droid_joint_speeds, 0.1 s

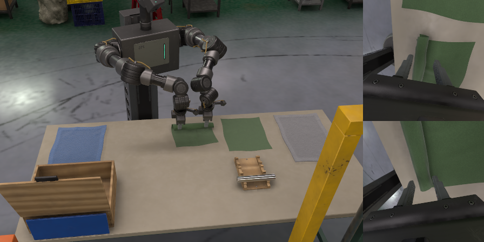R joints 101 -2 -114 73 -67 37 97, 509 -2 50, -31 11 -95, 89 -32 -33, 43. L joints 108 -1 -130 67 -73 42 37, 568 130 67, -24 11 -96, 88 -40 -27, 49. Torso joints 640. Base. Camera 1833 -647 1259, -70 35 -63, 43 90 1

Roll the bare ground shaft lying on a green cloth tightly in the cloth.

[0.12, 0.21, 0.12, 0.39, -0.02, -0.29, 0.13, 0.58, 0.12, 0.29, 0.25, 0.56, 0.31, -0.62, 0.01, 0.56, 0.000, 0.000, 0.000, 0.00]
